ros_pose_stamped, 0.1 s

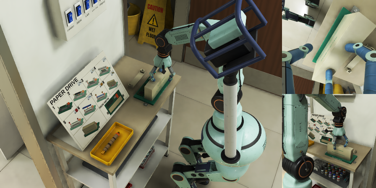R 319 -77 115, 2 -1 -100, 99 -17 2, 80, tips 0 -48 146, 42 23 145, -41 24 145. Base. Camera -7 1120 1272, 24 -65 -72, -94 -34 0
pose: {position: {x: 0.3195, y: -0.0767, z: 0.1147}, orientation: {x: 0.764, y: 0.645, z: 0.008, w: 0.010}}
gripper: {position: 0.0799}
thumb: {thumb_x: 0.0000, thumb_y: -0.0485, thumb_z: 0.1465}
index: {index_x: 0.0422, index_y: 0.0230, index_z: 0.1451}
middle: {middle_x: -0.0410, middle_y: 0.0236, middle_z: 0.1451}
base: {forward: 0.0000, left: 0.0000, turn_left: 0.000}

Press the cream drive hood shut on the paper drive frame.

pose: {position: {x: 0.3188, y: -0.0757, z: 0.1047}, orientation: {x: 0.765, y: 0.644, z: -0.003, w: 0.000}}
gripper: {position: 0.0811}
thumb: {thumb_x: 0.0000, thumb_y: -0.0488, thumb_z: 0.1465}
index: {index_x: 0.0412, index_y: 0.0250, index_z: 0.1481}
middle: {middle_x: -0.0420, middle_y: 0.0246, middle_z: 0.1481}
